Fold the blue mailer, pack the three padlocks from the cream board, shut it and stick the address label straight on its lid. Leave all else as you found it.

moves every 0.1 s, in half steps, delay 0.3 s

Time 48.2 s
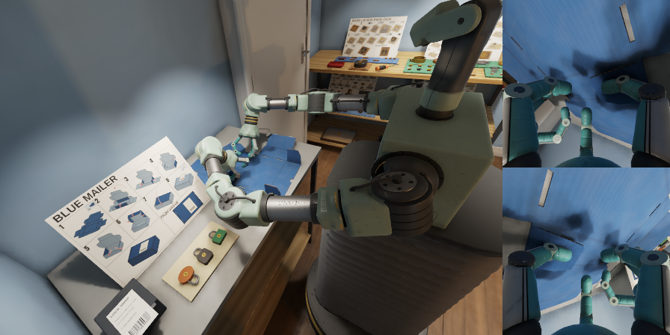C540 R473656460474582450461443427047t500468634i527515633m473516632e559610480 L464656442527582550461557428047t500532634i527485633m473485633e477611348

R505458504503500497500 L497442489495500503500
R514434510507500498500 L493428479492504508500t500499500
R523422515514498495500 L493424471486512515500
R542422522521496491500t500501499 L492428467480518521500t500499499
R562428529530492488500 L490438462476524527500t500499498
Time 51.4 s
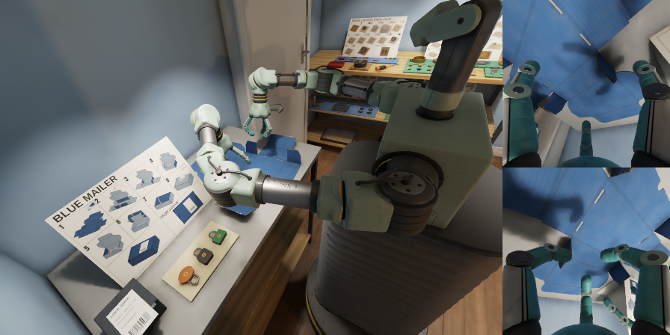C540 R492635470488597477463474411047t500468633i527515633m473516632e568590491 L459636431513597523433525430142t500582646i571459647m429459647e474590351

Rt500476499i521512499m479512499
Rt500487498
Rm497502499
hold
hold
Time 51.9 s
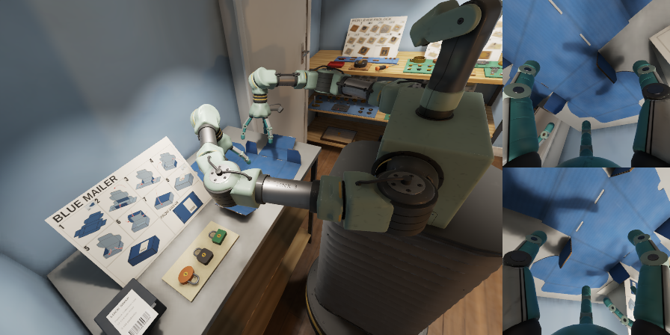C540 R492635470488597477463474411138t500424648i568539648m432539647e568590491 L459636431513597523433525430142t500582646i571459647m429459647e474590351

R503504490504492501500t500513500i493496500m508495500 L514496487497496503500t500491500i493504500m508504500
R505510483506482502500t500512500i490494500m511494500 L525496476494490507500t500487500i490506500m511506500
R504516476510474503500t500511499i490494500m510494500 L534494466494486509500t500488500i490506500m510506500
R505516474510470503500t500506499i491495499m510494499 L538494461493484511500t500491500i491505500m509505500
R505516474512470503500t500506500i491495500m510494500 L536494460493484511500t500494500i491505500m510506500
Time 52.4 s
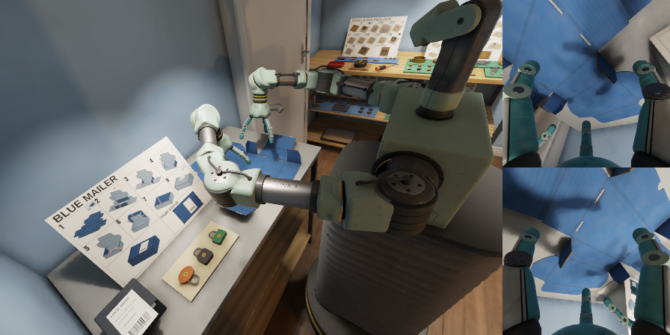C540 R492635470488597477463474411142t500420647i570540647m431540647e568590491 L460636430512597522433525430142t500580647i569460647m430460647e474590350

R506518477510470501500t500505500i491495500m504498500 L538494461493484511500t500495500i491505500m510506500
R506518477510470501500t500506500i496498500m505497500 L537496462494484509500t500495500i491505500m510506500
R506518477510470501500t500507500i496498500 L537496462494484509500t500494500i491505500m510506500
R507518475510470501500t500499500i495497500m507496500 L537494462494484509500t500493500i491505500m510506500
R507518475510470501500t500511501i479488499m521488499 L540494461493484511500t500492500i491506500m510506500
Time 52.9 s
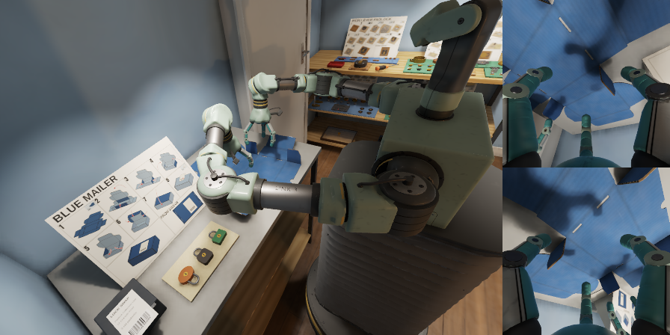C540 R493639465491598482483481403108t500436647i553530647m446531647e566593489 L467635423502598518440516421107t500564647i553470647m449470647e472586341

R507518475510470501500t500502500i499500500m500500501 L542496460495486511500t500491500i490506500m510506500
R507518475510468501500t500511500i491494500m509495500 L545498463495488511500t500491500i490506500m511506500
R506518477510468501500t500497499i510506500m490506500 L549500464495490509500t500492500i489506500m511506500
R506518477508468500500 L553500467496492507500t500489500i489506500m509505500
R506518477509470498500 L554502469498494508500t500488500i495503500m505503500
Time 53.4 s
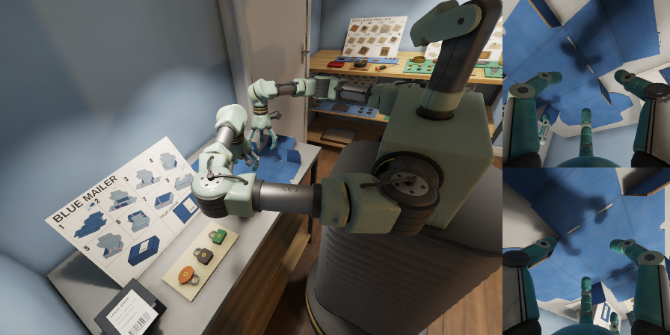C540 R494643461493599487502487401082t500445648i540523647m460523647e565595488 L473635416494599514448509415081t500554647i541477647m461478647e471582337

R506518477509470498500 L555504472t500488500i495503500m503502500
R506518477509470498500 L555504472498498506500t500495500i498501499
R507518475509470498500 L555506472496500505500t500493498i487508496m512507496
R507518475509470498500 L557504474496500507500t500496500i498501500m501500500
R506518477509470498500 L555506474t500493498i492505497m508504497
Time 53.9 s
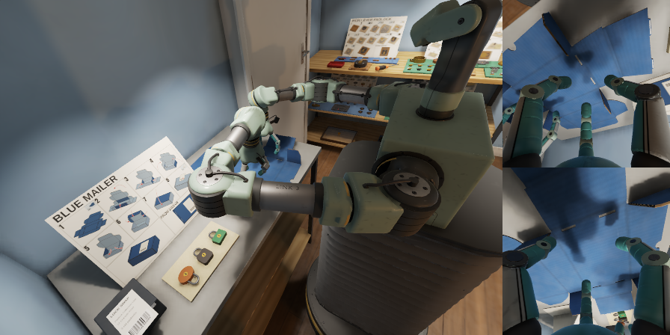C540 R495647457496600492523493403098t500442647i549529647m451529647e563598486 L483636410488598512452505412053t500538647i529483647m472484647e471578335

R506520477507470498500 L550508476498500506500t500485495i485508493m514508493
R506522477507470498500 L543514479t500499501i504498501m496498501
R505524481505476497500 L533520486499498504500t500503502
R504526486505484497500 L524522490
R504526495502492499500 L514524494
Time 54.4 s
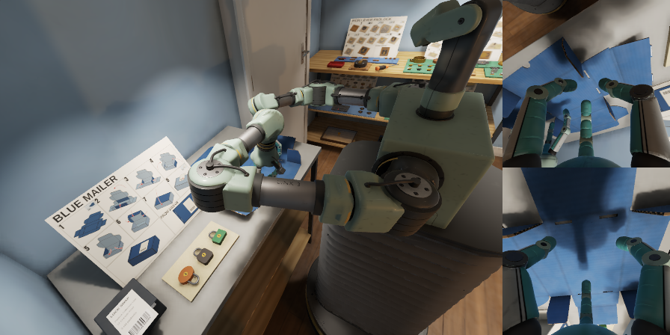C540 R496651453499600497543498410099t500442647i550529647m450529647e560600483 L493637404483598510452501412031t500528645i519489644m482489644e471575336

R503524497 L507522496
R502522499 L505522497
R502522499 L502522499
R502522499 L502522499
R502522499 L502522501
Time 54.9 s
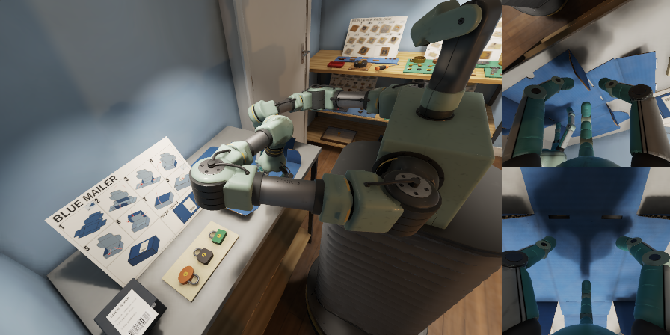C540 R496657451500600500553500415099t500442647i550529647m450529647e559604481 L498642402482598510453500412044t500530647i526485647m474485647e472576338

R502522499 L502522501e499532504
R502524499m499500500 L502520499
R502526499 L500514500
hold
hold
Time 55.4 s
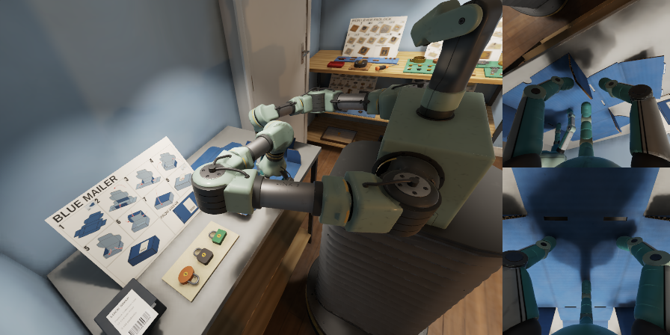C540 R496660450500600499553499415099t500442647i550529646m451529646e559607481 L498647402482598510453500412044t500530647i526485647m474485647e471580338

Rm498500501
hold
Ri499500502
Rm497500502
Rt500500501
Ri498500502 L499500502
Rm496500502
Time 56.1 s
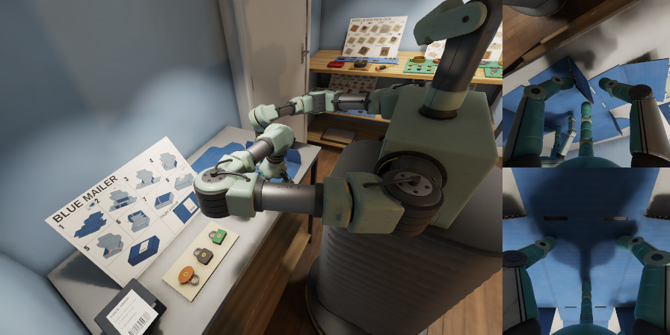C540 R496660450500600499553499415100t500442646i551529646m451529646e559607480 L498649402482598510453500412044t500530647i526485647m474485647e471583338

Rm495500501
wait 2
Rm494500501 Lt500495500i496502500m504502500
Ri497499501m494501500
Lt500495500i495502500m504502500
Rt500500499m493501500 Lt500495500i495502500m504503500
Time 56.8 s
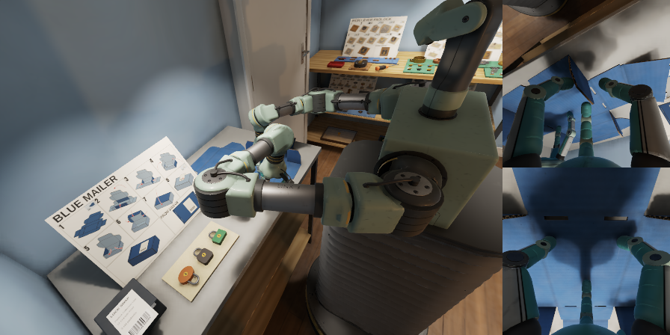C540 R496660450500600499553499415099t500442647i551529647m451529647e559607480 L498649403482598510453500412044t500530647i526485647m474485647e471583338

Lt500495500i496502500m504503500
Lt500495500i496503500m504503500
Rm493501500 Lt500495500i496503500m504502500
Rm492501500 Lt500495500i496503500m505502500
Rt500501501 Lt500495500i495503500m505502500
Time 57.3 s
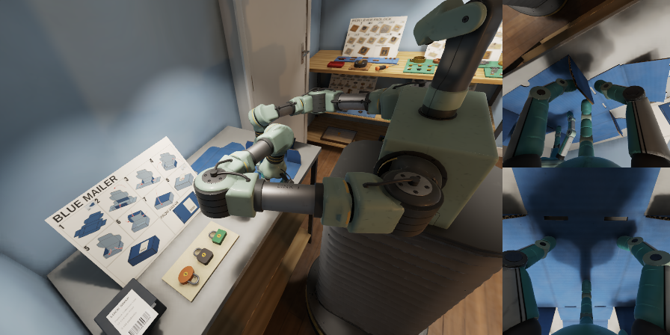C540 R496660450500600499553499415100t500442646i551530646m451529647e559607480 L498649403482598510453500412029t500522647i520488647m480489647e471583338

Ri497498502 Lt500495500i495503500m505503500
Lt500495500i495503500m504503500
Rm491501500 Lt500495500i495503500m504503500
Lt500495500i495503500m505503500
Ri496498501 Lt500495500i495503500m505503500
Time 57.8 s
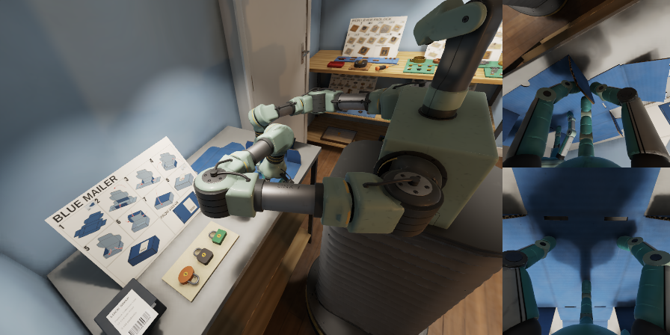C540 R496660450500600499553499415100t500442647i551530646m451529646e559607480 L498649403482598510453500412015t500515647i514492647m486492647e471583338

Lt500500499i494503500m505503500
Lt500501499i494504499m501500499
Lt500492496i491506494m508505495
Lt500480490i479513483m521512484
Lt500470482i469518470m531518472
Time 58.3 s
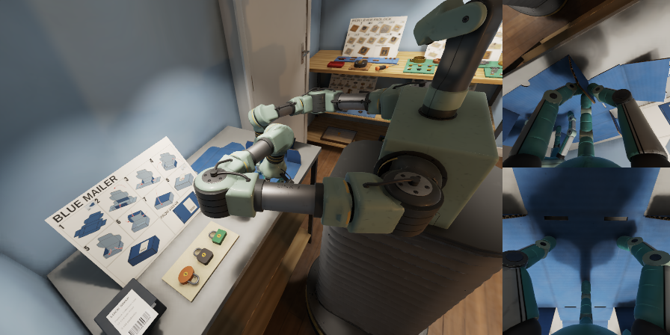C540 R496660450501600499553499415100t500442647i551529646m449529646e559607480 L498649403482598510453500412005t500512647i508494648m491495648e471583338

Ri496497502 Lt500470479i468520467m533520468
L493496504499500498500
Rm493501501 L480496511497500495500m532520469
L466496518496500493500
Rm494502501 L459500522494500492500
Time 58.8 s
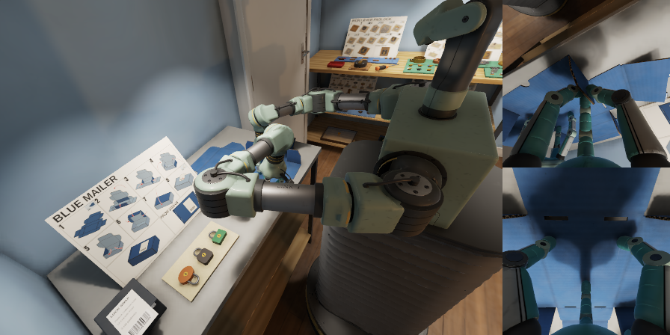C540 R496660450500600499553499415101t500442647i551530646m449529646e559607480 L498649403482598510453500412000t500508646i504495646m494495645e471583338

L453506527494500492500
Ri497497501m496503500 L453510527494500490500
Rm497504500 L451516528494500490500
Rt500502500m498505500 L451524526494500490500t500473481
Ri498498501 L454532525494500492500
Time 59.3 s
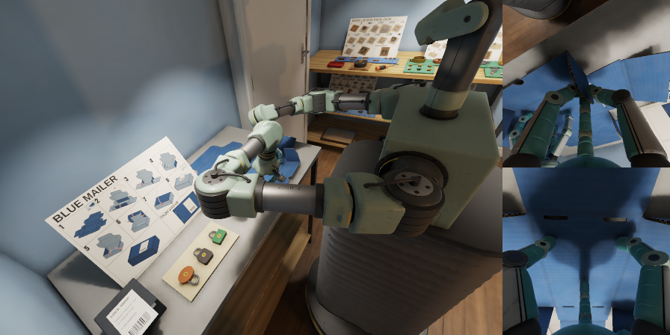C540 R496660450501600499553499415100t500441647i549529647m447527647e559607480 L493648406488599507453500412000t500507645i505495646m495495645e471584338

Rm499506500 L458538524494500492500
Ri498497501 L465544522494500490500
Rm499506500 L470546519494500490500i469520469
Ri498497501m500506500 L477548515494500490500
Rt500501500 L485546510496500493500
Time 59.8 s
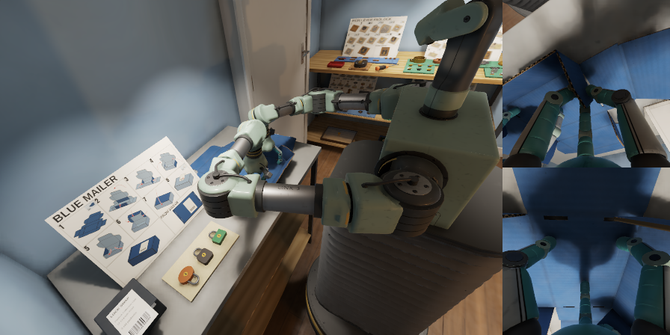C540 R496660451500600499552499415100t500442647i550530646m447528647e559607480 L484652411496600502452500412000t500507645i504495645m495494645e472588342

L492538508497500495500
Ri498496502m501505501
Rm501505501
hold
Rm501506501
